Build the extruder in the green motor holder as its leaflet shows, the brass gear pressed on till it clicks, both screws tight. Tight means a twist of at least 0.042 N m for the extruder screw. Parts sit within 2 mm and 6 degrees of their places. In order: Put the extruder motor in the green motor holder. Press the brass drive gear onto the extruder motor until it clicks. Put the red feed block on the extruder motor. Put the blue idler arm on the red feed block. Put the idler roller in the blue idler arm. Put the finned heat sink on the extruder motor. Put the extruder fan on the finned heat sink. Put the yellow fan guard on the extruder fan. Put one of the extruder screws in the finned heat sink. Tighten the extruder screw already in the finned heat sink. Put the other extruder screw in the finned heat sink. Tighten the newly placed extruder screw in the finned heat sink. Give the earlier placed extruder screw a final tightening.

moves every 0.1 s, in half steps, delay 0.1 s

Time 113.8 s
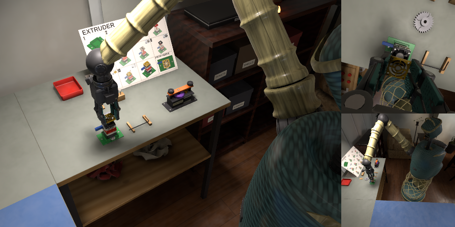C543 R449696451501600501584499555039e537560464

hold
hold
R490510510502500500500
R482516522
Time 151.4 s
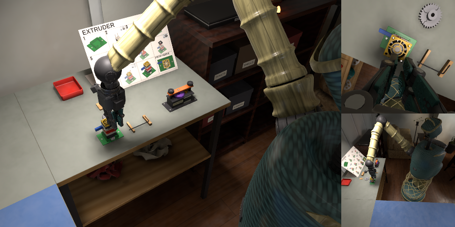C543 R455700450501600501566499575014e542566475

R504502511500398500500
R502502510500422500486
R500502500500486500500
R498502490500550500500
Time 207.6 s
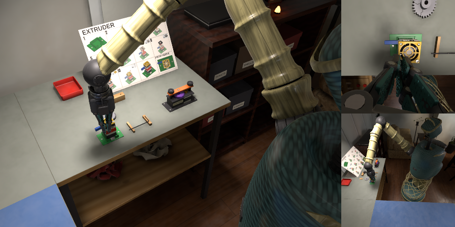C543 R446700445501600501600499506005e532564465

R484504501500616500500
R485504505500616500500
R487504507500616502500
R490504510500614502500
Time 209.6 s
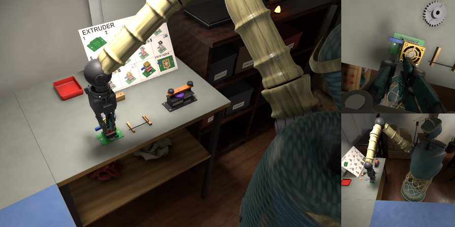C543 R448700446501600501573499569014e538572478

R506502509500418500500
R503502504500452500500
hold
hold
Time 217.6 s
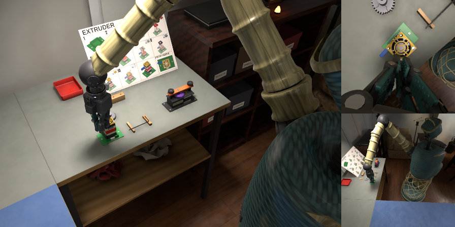C543 R443700445500600501586500450005e528560454

R498504498500504500500
R496504501500528500500
R495504503498550500500
R494504501498538500500
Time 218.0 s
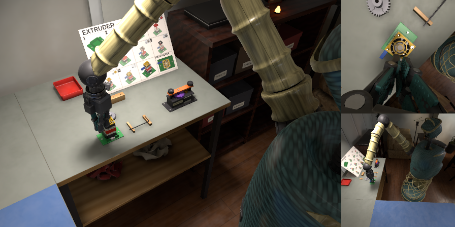C543 R443700446501600501578500438005e527559452

R498506500
hold
hold
R497506505500548500500
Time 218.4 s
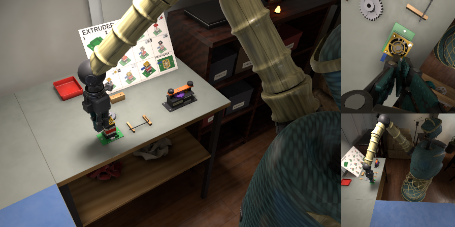C543 R443700446501600501571500429005e526558449

R494506509500590500500
R495506505500568500500
hold
hold
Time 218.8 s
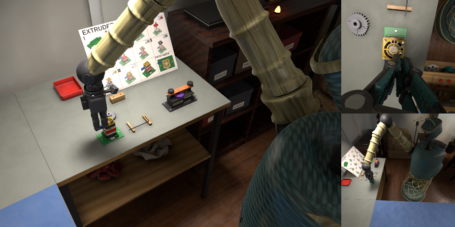C543 R442700447501600501535501406005e523556440

R500506500
hold
R502506498500500500510
R502506498500500500508
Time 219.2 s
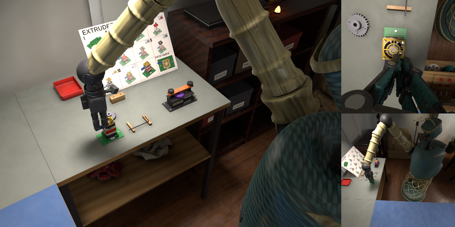C543 R442700448501600501534500406006e523556440

hold
R500506500
hold
hold
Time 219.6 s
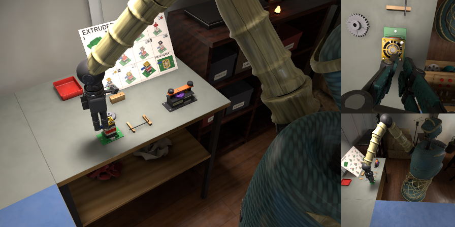C543 R442700447501600501534501406014e522556439

hold
R500496500498496500500
R502486500498490500500
R504486501500478500500
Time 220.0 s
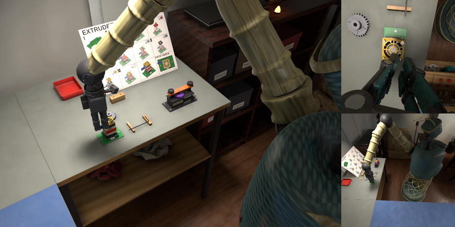C543 R442700448501600501536500407014e523556440

R506492501500464500500
R509498502500448500500
R511500506500436500500
R513498505500424500500
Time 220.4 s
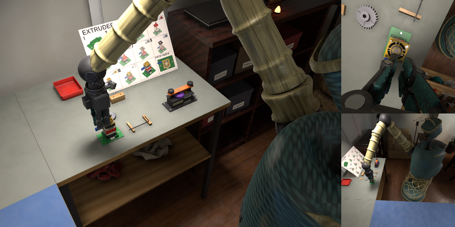C543 R443698448501600501563500423014e527556446

R513498505500416500500
R515500505500414500500
R515500505500414500500
R515498505500414500500
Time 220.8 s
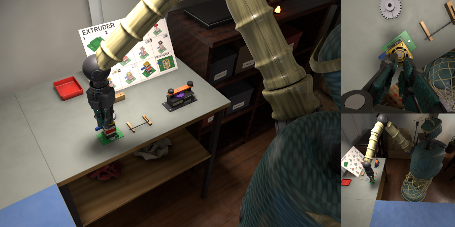C543 R446698449501600501597500475014e533560460

R513498505500414500500
R516500507500414500500
R515502505500414500500e528540566
R515500505500414500500e525542562
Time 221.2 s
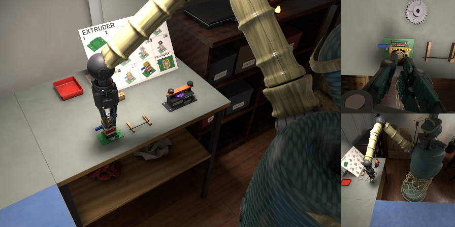C543 R450698450500600501592499539014e540567475

R513500505500414498500e526540556
R515500505500414500500e525540550
R515500505500414500500e524538546
R513500505500422500500e520534539
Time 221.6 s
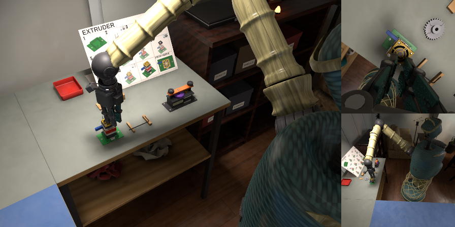C543 R453698452501600500542499591014e547578489

R511500504500432500500e517530531
R509500502500444500500e513524524
R506500501500458500500e510518518
R506510501500476500500
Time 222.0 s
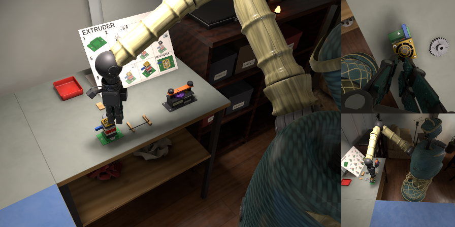C543 R455698453501600500503500600014e549582494

R502518502500490500500
R500514500
hold
hold
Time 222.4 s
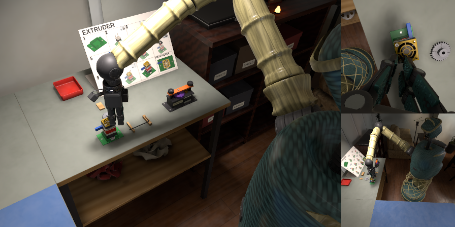C543 R455701453500600500495500600014e549584496

R501504494500534498486
R502504489500570498500
R499504486500594500500e482462461
R495504485500606500500e478458452
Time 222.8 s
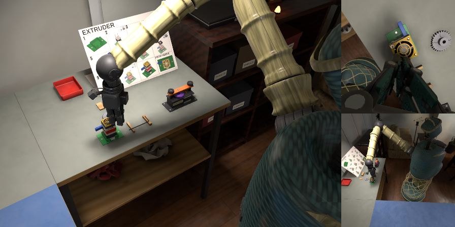C543 R455701451500600501538499593005e547578490

R491504486500614500500e471452441
R489504486500616498500
R487504488500606500500
R488504492498586500510
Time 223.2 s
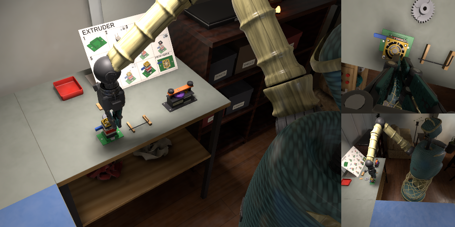C543 R454701450501600501590499544006e543570480

R495502497498524500508
R504498501500456500500
R509500506500412500500
R512500510498392500500
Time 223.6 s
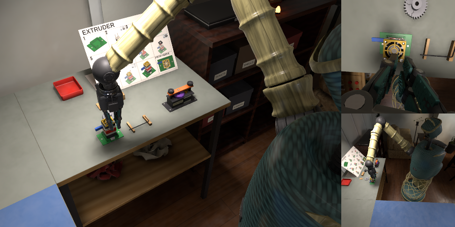C543 R454700449501600501585499552014e542570480

R511502512500386500500
R509504512500388500500e526556564
R506504511500398500500e519554553
R504504509500416500486e516542539
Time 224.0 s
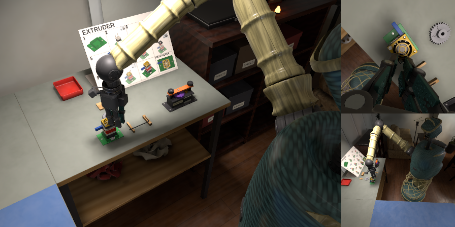C543 R456701452500600501519499598014e548581493

R500504502500472498500e502516512
R496502493500538498500
R495502487500582500500
R493504485500602500500e476456454
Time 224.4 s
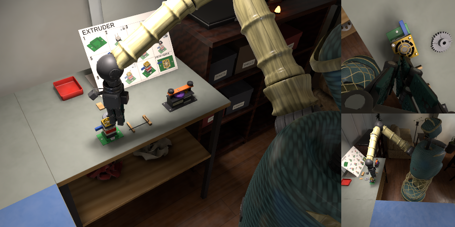C543 R455701452501600501533499595006e548579491

R491504486500610500500e472454447
R489504488500612500500
R487504488500606500500
R488504490498596500500
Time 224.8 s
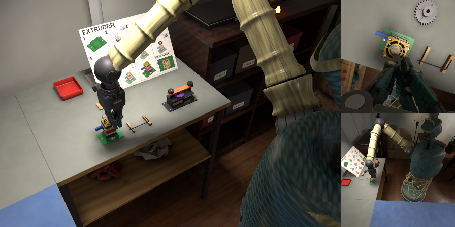C543 R454701450501600501586499551005e543572482

R493502495498552500510
R500500500498482500508
R507498503500428500500
R512500508500400500500
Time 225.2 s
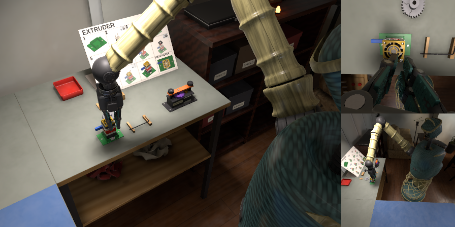C543 R453701449501600501589499546014e542569479

R512500510500388500500e532558573
R511502512500386500500
R507504513500394500500
R504504511500406498500
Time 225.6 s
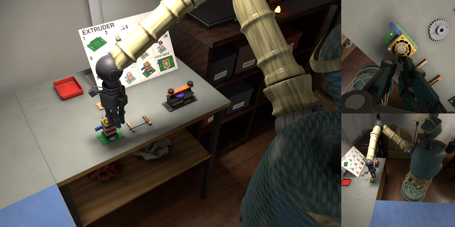C543 R455701452500600501526499596014e548581493

R501504506500440498486
R498504498500492500500
R499504494500532500500
R498502492500546500500e491486486
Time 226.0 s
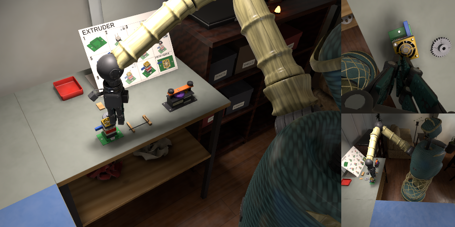C543 R456701453501600501507499600005e549583495

R498502492500540500500
hold
hold
hold
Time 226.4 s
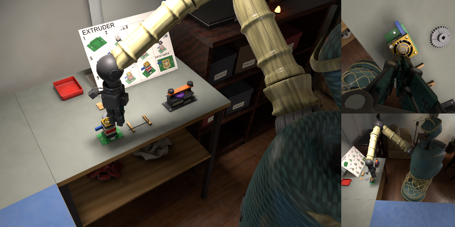C543 R456701452501600501528499596005e548581493

R496504493498548500500
R493504487498590500500
R496504489500570498500
R497504495500528498500
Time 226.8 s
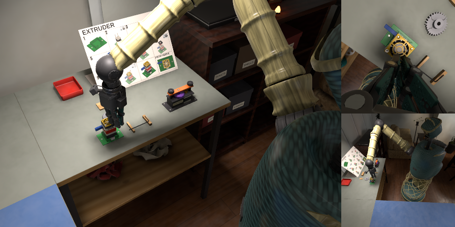C543 R455701451500600501562499578005e546577488

hold
hold
hold
R494504493500550500500
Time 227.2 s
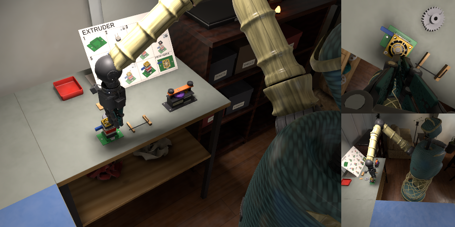C543 R455701450501600500567499575005e545575486

R490504490500590500500e473464448
R492504489500568500500
R497504495500526500500
hold
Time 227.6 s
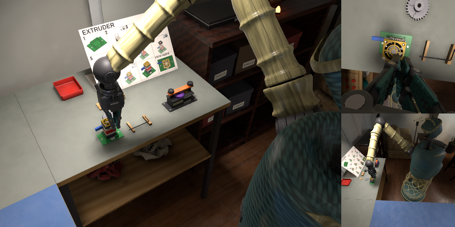C543 R454701449501600501592499540005e542569479

hold
R495504495498530500500
R491504496498556500500
R491504496500542500500
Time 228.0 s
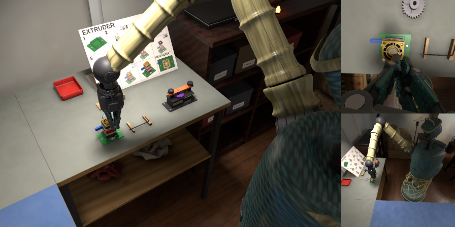C543 R453701449501600501598499521006e540567475

R495504497500516500500
hold
hold
R498504498498502500510
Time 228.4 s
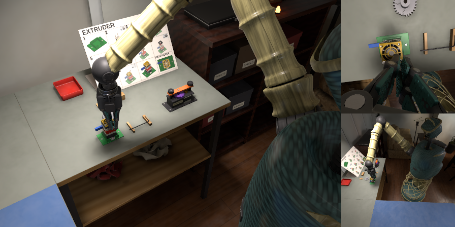C543 R453701449501600501599499515005e540566474

R497504496500502500508
hold
hold
hold
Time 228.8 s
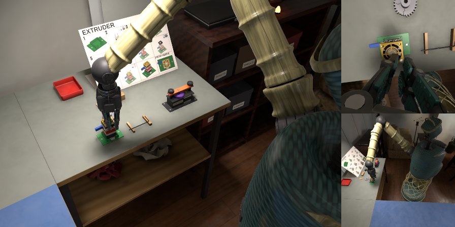C543 R452701449500600501599499514014e539566473

hold
R500486500498502502500
R500468500501502504500
R503454504504504511500
R503452504506506519540
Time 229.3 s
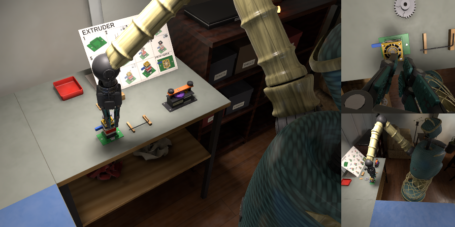C543 R452695450496600502599503513014e544562472

R503454505507506525540e551458481
R504454507507506525540
R502454508507506525540
R502456508509506523524
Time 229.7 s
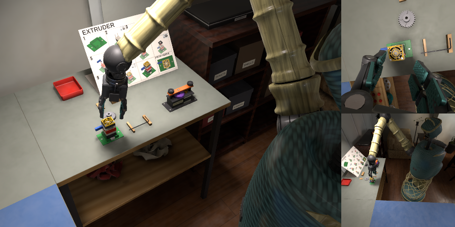C543 R453687451480598507598519509061e552555469

R503464504506504519500
R502474502503504514500
R501488504502502508500
hold
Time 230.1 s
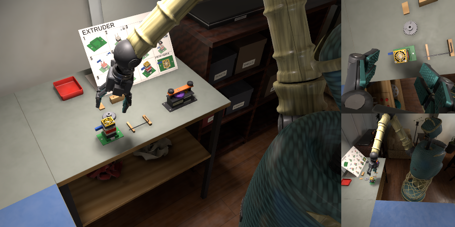C543 R453680452468594512595531507080e560547461

hold
hold
hold
hold
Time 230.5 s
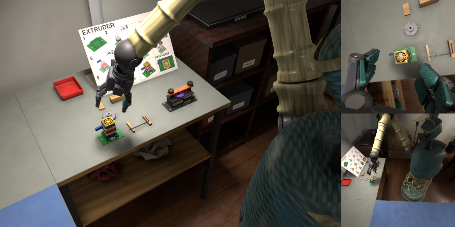C543 R453680452467594512595532507080e560546460

hold
hold
hold
hold
